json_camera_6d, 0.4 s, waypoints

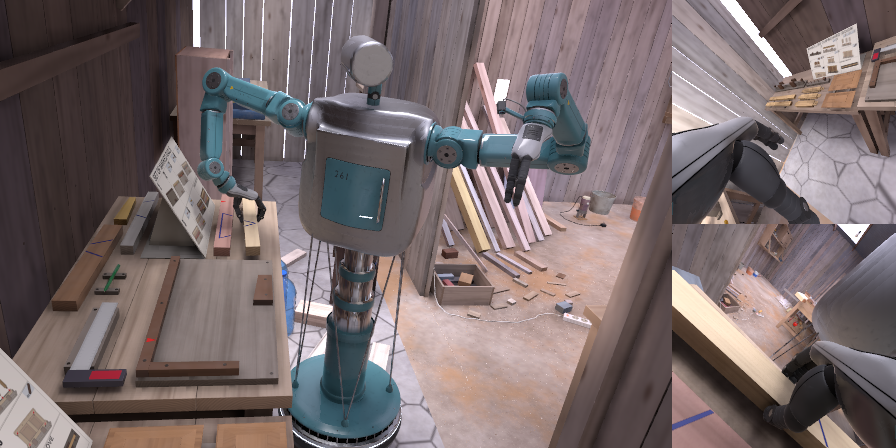R -298 -21 1793, 5 90 43, 98 -13 16, 38, tips 15 20 124, 20 73 125, 3 74 125. L 372 -72 1086, -9 91 41, 38 -35 86, 96, tips 15 12 123, 21 -106 124, 4 -106 125. Base. Camera 788, 9 -91 -41
{"right": {"position": [-0.298, -0.021, 1.793], "rotation": [-0.199, -0.416, 0.887, 0.979, -0.127, 0.160], "gripper": 0.038, "thumb": [0.015, 0.020, 0.124], "index": [0.020, 0.073, 0.125], "middle": [0.003, 0.074, 0.125]}, "left": {"position": [0.372, -0.072, 1.086], "rotation": [-0.920, -0.235, 0.313, 0.380, -0.347, 0.857], "gripper": 0.096, "thumb": [0.015, 0.012, 0.123], "index": [0.021, -0.106, 0.124], "middle": [0.004, -0.106, 0.125]}, "base": [0.000, 0.000, 0.000]}

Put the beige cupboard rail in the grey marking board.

{"right": {"position": [-0.298, -0.056, 1.726], "rotation": [-0.035, -0.410, 0.911, 0.998, -0.055, 0.014], "gripper": 0.023, "thumb": [0.018, 0.055, 0.113], "index": [0.020, 0.050, 0.118], "middle": [0.004, 0.062, 0.121]}, "left": {"position": [0.373, -0.072, 1.086], "rotation": [-0.920, -0.234, 0.313, 0.380, -0.346, 0.858], "gripper": 0.096, "thumb": [0.015, 0.012, 0.123], "index": [0.021, -0.106, 0.124], "middle": [0.004, -0.106, 0.125]}, "base": [0.000, 0.000, 0.000]}
